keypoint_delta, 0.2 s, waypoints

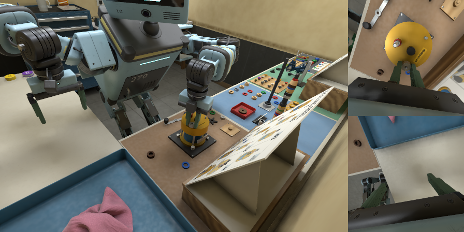R -320 367 474, 0 100 0, -75 0 -66, 110. L 97 450 550, 0 100 0, 87 0 -49, 22. Base. Camera 577, 4 61 79, 100 -6 0

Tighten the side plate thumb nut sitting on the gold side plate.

R500500500 L500500501481500494519500506 B500500500
